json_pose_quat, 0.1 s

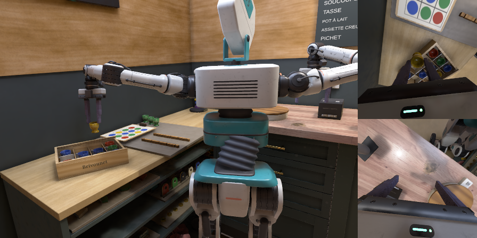R 338 -384 213, 0 0 -100, 0 100 0, 128. L 28 712 166, -17 -2 -99, 11 -99 0, 46. Base. Camera -1007 -13 457, 94 24 -25, 24 -97 -5
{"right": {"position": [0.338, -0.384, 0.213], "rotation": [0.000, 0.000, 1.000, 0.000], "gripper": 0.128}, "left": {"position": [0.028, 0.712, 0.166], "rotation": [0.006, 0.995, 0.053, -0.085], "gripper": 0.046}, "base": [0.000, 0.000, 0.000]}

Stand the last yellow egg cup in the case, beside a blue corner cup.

{"right": {"position": [0.337, -0.384, 0.213]}, "left": {"position": [-0.013, 0.718, 0.164], "rotation": [0.011, 0.988, 0.131, -0.087], "gripper": 0.036}}
